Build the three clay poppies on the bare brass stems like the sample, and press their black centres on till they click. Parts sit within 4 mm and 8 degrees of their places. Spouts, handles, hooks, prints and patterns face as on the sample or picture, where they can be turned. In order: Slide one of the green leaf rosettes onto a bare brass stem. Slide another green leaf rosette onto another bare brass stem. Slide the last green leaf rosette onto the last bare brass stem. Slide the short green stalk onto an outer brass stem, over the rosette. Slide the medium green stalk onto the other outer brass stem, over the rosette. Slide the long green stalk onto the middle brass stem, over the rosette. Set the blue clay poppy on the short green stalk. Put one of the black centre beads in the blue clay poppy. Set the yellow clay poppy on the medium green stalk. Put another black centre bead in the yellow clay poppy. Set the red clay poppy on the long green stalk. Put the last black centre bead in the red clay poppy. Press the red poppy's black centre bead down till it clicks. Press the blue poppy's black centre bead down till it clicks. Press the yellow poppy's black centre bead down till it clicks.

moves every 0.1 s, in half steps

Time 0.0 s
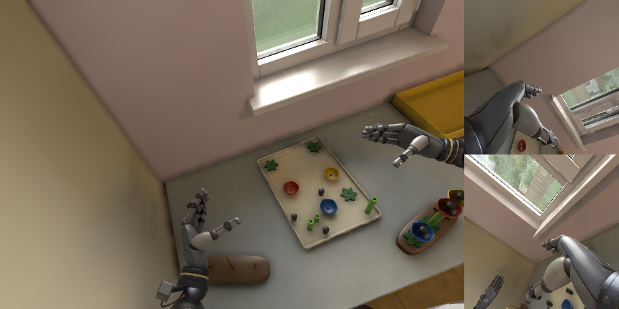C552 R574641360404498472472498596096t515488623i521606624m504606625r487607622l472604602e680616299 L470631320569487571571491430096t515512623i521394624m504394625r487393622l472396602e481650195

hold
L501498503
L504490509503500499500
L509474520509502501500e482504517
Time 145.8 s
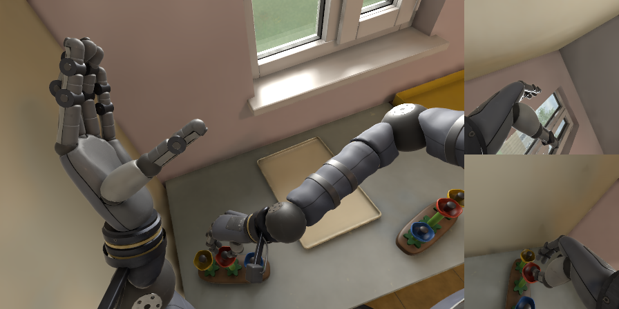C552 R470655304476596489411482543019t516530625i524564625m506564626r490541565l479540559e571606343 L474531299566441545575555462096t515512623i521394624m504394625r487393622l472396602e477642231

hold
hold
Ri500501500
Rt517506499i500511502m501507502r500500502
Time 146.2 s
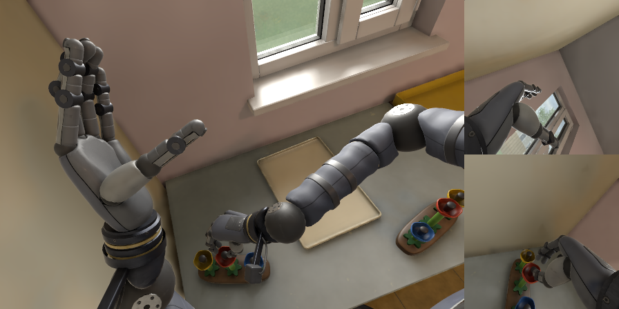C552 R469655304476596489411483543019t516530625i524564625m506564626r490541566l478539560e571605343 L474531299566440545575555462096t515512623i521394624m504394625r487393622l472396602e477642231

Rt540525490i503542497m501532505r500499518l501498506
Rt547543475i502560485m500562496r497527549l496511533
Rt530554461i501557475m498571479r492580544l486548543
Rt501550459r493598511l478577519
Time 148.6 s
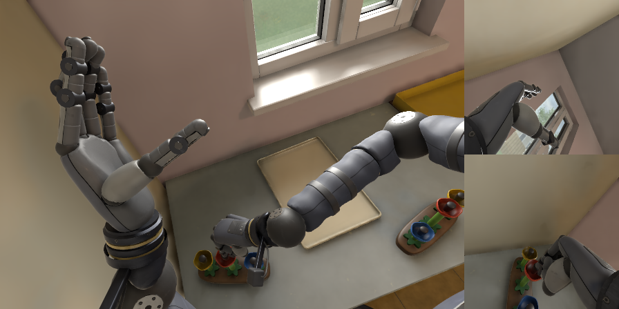C552 R469660304474596489411481543000t521544580i518546624m506544575r490540567l478538560e572609341 L475531298566441545575555462096t515512623i521394624m504394625r487393622l472396602e477642231

R503542500e501512492
Ri499502501
R504542499
Ri499503501
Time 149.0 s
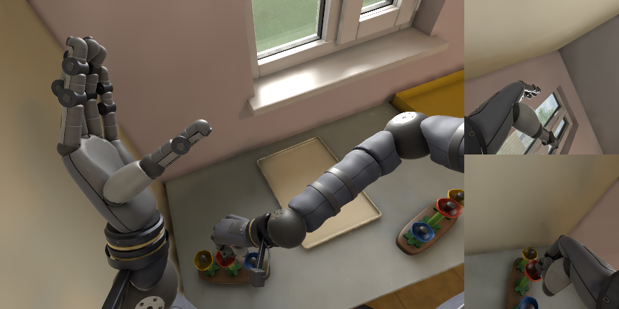C552 R469660304473596489412480542000t521544580i518545623m506544575r490540567l478538560e572609341 L475531298567441545575555462096t515512623i521394624m504394625r487393622l472396602e478642231

hold
R504538499i499504501
R504524499
R503506500
R501490501
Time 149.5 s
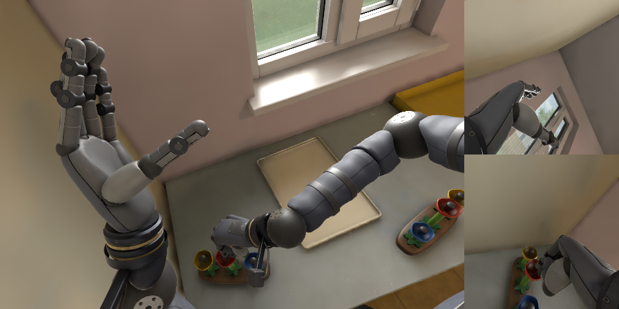C552 R469660304475596489411482543000t521544580i517546624m506544575r490540567l478538560e572609341 L474531298566440545575555462096t515512623i521394624m504394625r487393622l472396602e477642231

R501476501i499504501
R503466500i500502501e495478512
R506468498500502500500i500501500
R511480498500512500500i500502501
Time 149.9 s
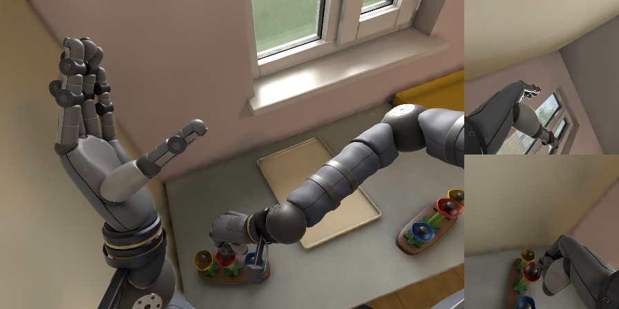C552 R470655304476596489412483543000t521544580i518547624m506544575r490540567l478538560e571606343 L474531299566440545575555462096t515512623i521394624m504394625r487393622l472396602e477642231

R518492500500520500500
R528510499500528500500i500501500
R534524496500530500500
R539536495500526500500
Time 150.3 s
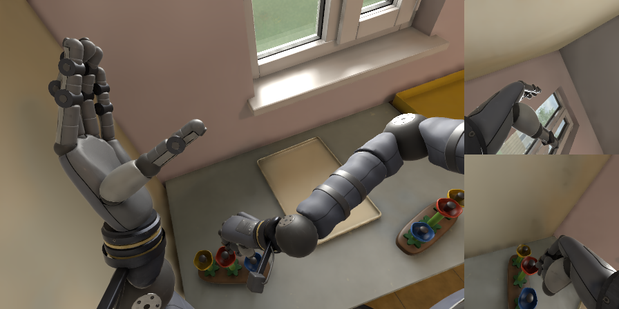C552 R474655304474596493420483557000t521544580i518548624m506544575r490540567l478538560e573611340 L474531299566440545575555462096t515512623i521394624m504394625r487393622l472396602e477642231

R540546497500520500500e522532483
R540556497e529526490
R537558499500504500500e533522492
R530546500
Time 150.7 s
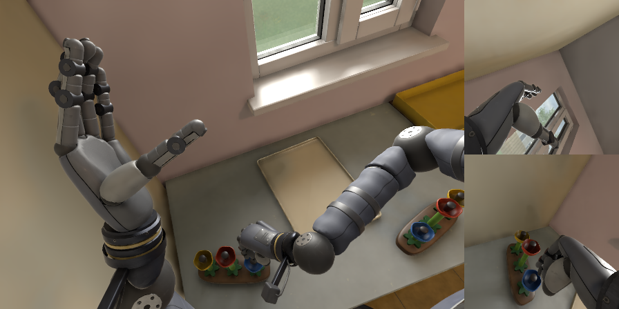C552 R484667303473596496427483566000t521544580i518548624m506544575r490540567l478538560e579618338 L474531299566440545575555462096t515512623i521394624m504394625r487393622l472396602e477642231

R519532497
R509524498
R501522499
R499520501
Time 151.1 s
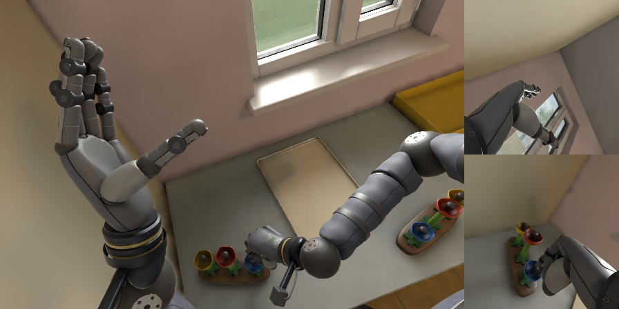C552 R486673303473596496427483566000t521544580i518548624m506544575r490540567l478538560e582620336 L474531299566440545575555462096t515512623i521394624m504394625r487393622l472396602e477642231

R500518500
R500518500i499504502
R503528500
R501536499i499504501
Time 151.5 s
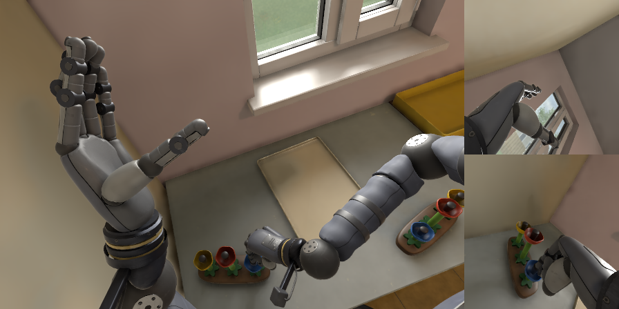C552 R486674303472596497428481566000t521544580i517547624m506544575r490540567l478538560e582621335 L475531298566441545575555462096t515512623i521394624m504394625r487393622l472396602e478641231

R503540500499500496500i500501501e498508494
R503540500
Ri499505502
Ri499505502
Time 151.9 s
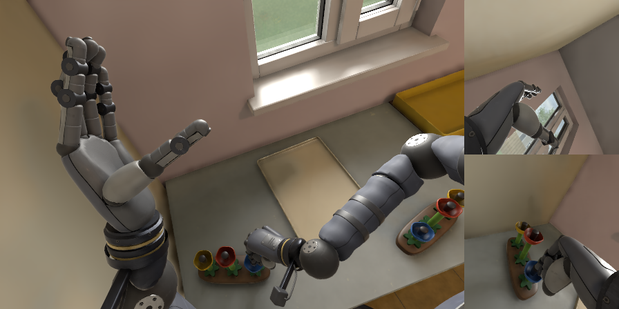C552 R485675304471596497428480566000t521544580i518543623m506544575r490540567l478538560e582621336 L475531298566441545575555462096t515512623i521394624m504394625r487393622l472396602e477642231

hold
R506536495i499506502
R504522496i499507502
R506508498
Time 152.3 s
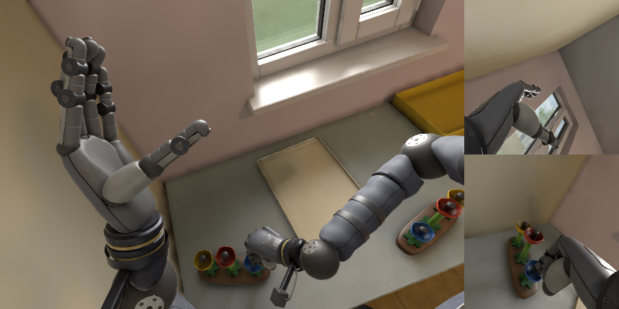C552 R486674303472596497427481566000t521544580i518546624m506544575r490540566l478538560e582621336 L475531298566441545575555462096t515512623i521394624m504394625r487393622l472396602e477642231

R503492500i499506502
R500478500i498508502
R500466500i499500500e494484511
R499462499i500498500e491480514
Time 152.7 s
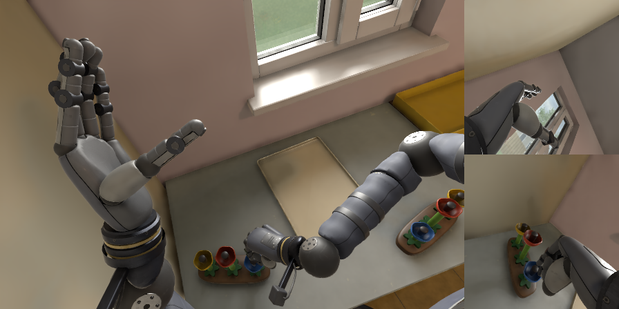C552 R486670303473596496427483566000t521544580i516553626m506544575r490540567l478538560e582619337 L474531299566440545575555462096t515512623i521394624m504394625r487393622l472396602e477642231

R493450501500498500500i500499500e488476516
R482440500500492500500i501496499
R462442502500480500500
R446452502500470500500
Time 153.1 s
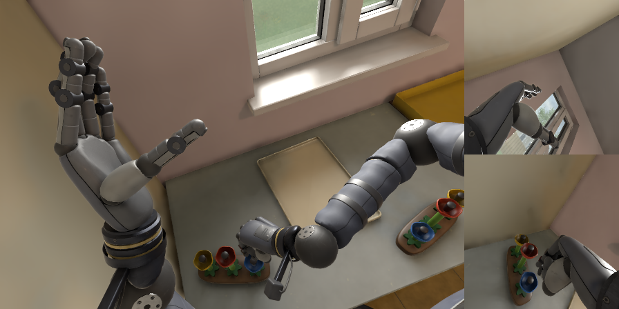C552 R482659303474596494423482561000t521544580i517549625m506544575r490540566l478538560e578613341 L474531299566440545575555462096t515512623i521394624m504394625r487393622l472396602e477642231

R437466505500466500500i500499500
R435482505500468500500e460456512
R429502504500478500500e451470496
R425520503500490500500e446490478
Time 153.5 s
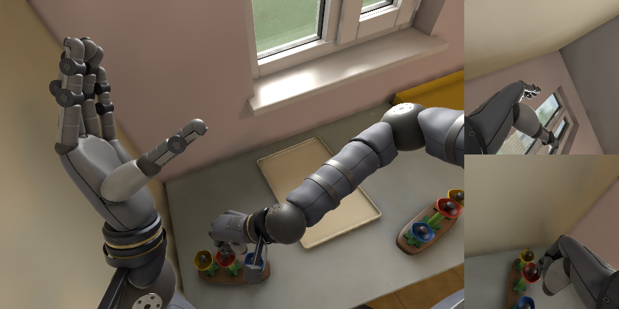C552 R470654304476596489412483544000t521544580i518547624m506544575r490540566l478538560e569605343 L474531299566440545575555462096t515512623i521394624m504394625r487393622l472396602e477642231

R429534501e450506467
R438542502e457514463
R456536502
R474526501e487522474
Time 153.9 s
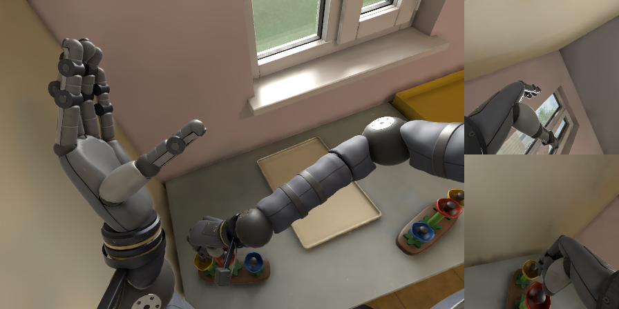C552 R454662304477597488411483541000t521544580i518547624m506544575r490540566l478538560e559606336 L474531299566440545575555462096t515512623i521394624m504394625r487393622l472396602e477642231

R490522501e503528479
R500522500e507528483
R503522500e509524486
R500522500e509522486
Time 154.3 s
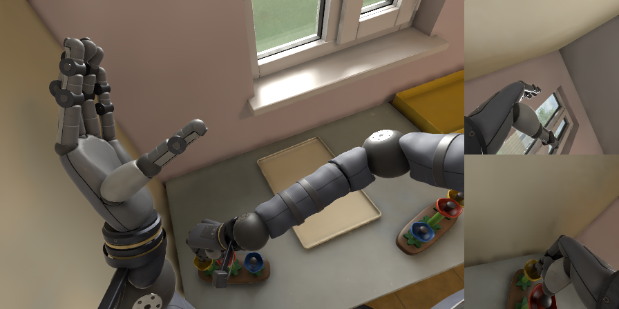C552 R453666304476596489411483542000t521544580i518547624m506544575r490540566l478538560e560611332 L474531299566440545575555462096t515512623i521394624m504394625r487393622l472396602e477642231

R500522500e508524485
R503530500e507524483
R503540500499500499500
R503546500
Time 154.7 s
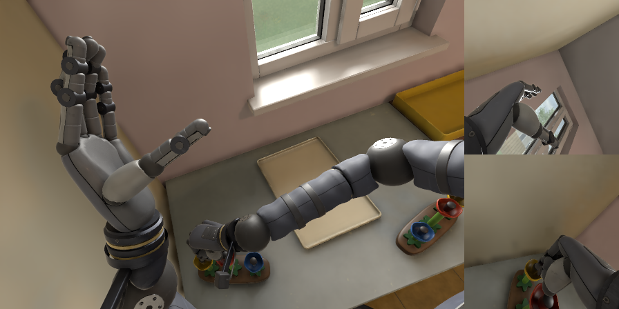C552 R452668304474596489411481541000t521544580i518545623m506544575r490540566l478538560e561614330 L475531298567441545575555462096t515512623i521394624m504394625r487393622l472396602e477642231

hold
R504546499
hold
hold
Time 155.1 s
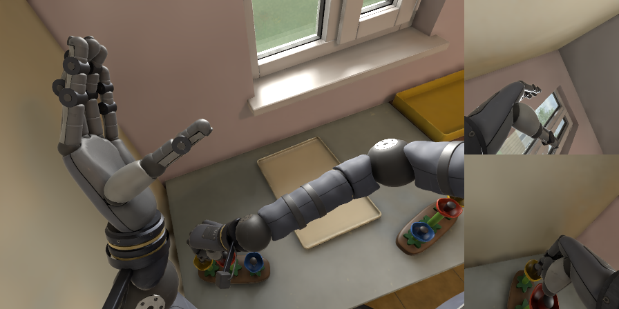C552 R452668304473596489411480541000t521544580i518544623m506544575r490540566l478538560e561615330 L475531298567441545575555462096t515512623i521394624m504394625r487393622l472396602e477642231

R503528500i499504501
R503510500i499505502
R500492500i499505502
R503478500i499506502
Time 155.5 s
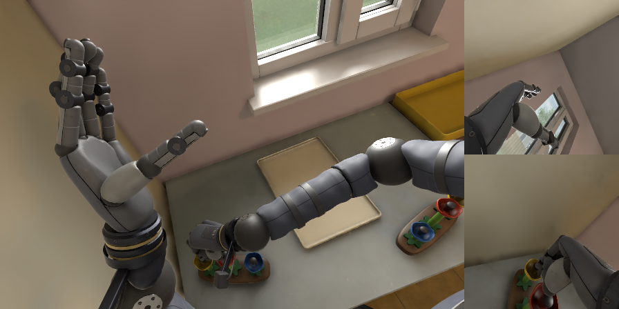C552 R453667304476596488411483541000t521544580i517548624m506544575r490540566l478538560e561614330 L474531299566440545575555462096t515512623i521394624m504394625r487393622l472396602e477642231

R511468498i499503501
R526468496i500499500
R552466492i500497499e534492529
R574462490
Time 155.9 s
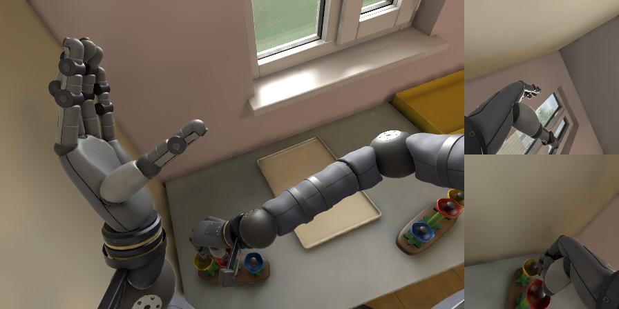C552 R459660303476596488411483542000t521544580i517549625m506544575r490540566l478538560e565613334 L474531299566440545575555462096t515512623i521394624m504394625r487393622l472396602e477642231

R589458488
R596456485
R595458483e563492532
R586462485
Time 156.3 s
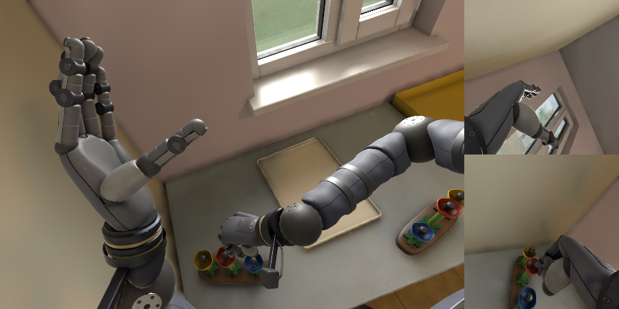C552 R478651300475596488411482542000t521544580i517548625m506544575r490540566l478538560e579612342 L474531299566441545575555462096t515512623i521394624m504394625r487393622l472396602e477642231

R564470491
R542482493
R520492496
hold
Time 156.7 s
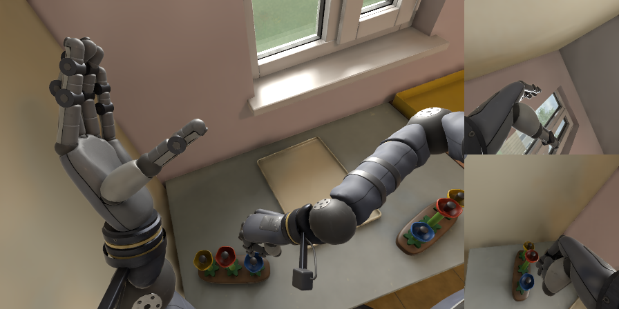C552 R488646299476596488411482542000t521544580i517548625m506544575r490540566l478538560e586612344 L474531299566440545575555462096t515512623i521394624m504394625r487393622l472396602e477642231

R500500500
hold
hold
Rt500500508i499508502m500500504
Rt498492529i499527504m499501520r500499513l500499505
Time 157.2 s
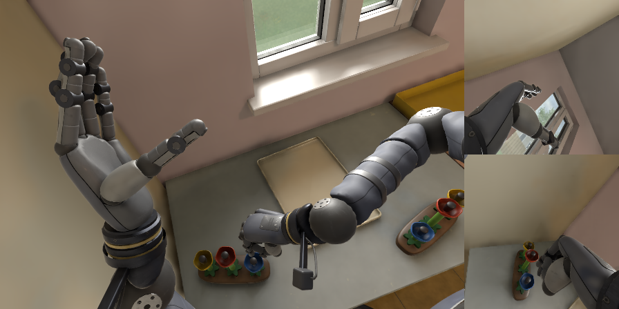C552 R488646299476596488411483542000t521544582i517550625m506543576r490540566l478538560e586611344 L474531299566440545575555462096t515512623i521394624m504394625r487393622l472396602e477642231

Rt496468542i502545502m498522541r499508537l500501527
Rt495450532i504542499m498555543r497544552l497525546
Rt497456513i505530495m499552526r498561539l493555538
Rt498474499m500536507r499549515l495562512
